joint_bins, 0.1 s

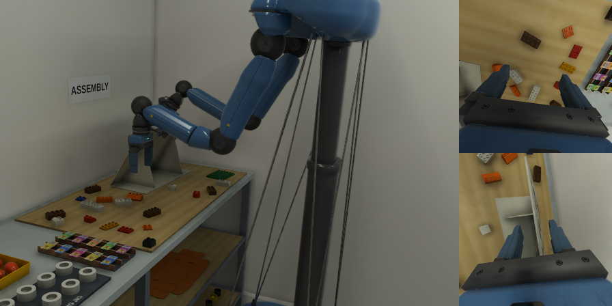R joints -10 21 96 11 -84 100, 645 -74 271, 49 28 -83, 87 -4 50, 50. L joints 5 16 98 0 -114 -5, 518 257 205, 0 0 -100, 0 100 0, 94. Torso joints 831. Base. Camera -311 1696 690, 31 -92 -25, -94 -33 6

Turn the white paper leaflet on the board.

128 129 124 128 131 128 135 128 128 128 128 128 128 255 128 128 128 128
